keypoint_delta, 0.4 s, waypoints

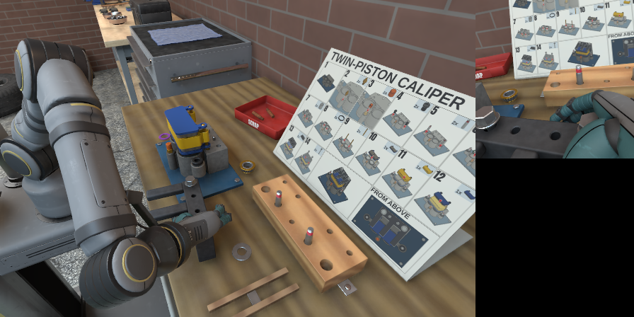R -84 393 334, -24 60 76, 97 8 24, 65, tips 9 0 104, 19 78 105, 5 77 105. Base. Camera 457, -2 62 79, 100 3 0

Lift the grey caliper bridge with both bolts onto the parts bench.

R499494502491510490512507498t510490499i501500500m500503500 B500500500
